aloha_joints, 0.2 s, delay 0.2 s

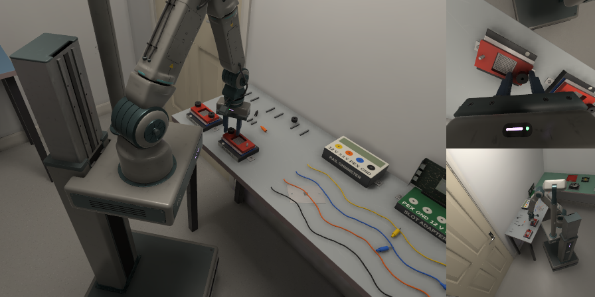R joints -59 31 -1 132 1 18 155, 254 315 860, 0 0 -100, -99 13 0, 35. Torso joints 546. Base. Camera 382 -634 1617, -12 74 -66, 98 20 4
[-1.028, 0.533, -0.011, 2.296, 0.021, 0.308, 2.703, 0.32, 0.546, 0.000, 0.000, 0.000]

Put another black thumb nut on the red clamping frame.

[-1.032, 0.503, -0.012, 2.298, 0.019, 0.336, 2.699, 0.32, 0.546, 0.000, 0.000, 0.000]
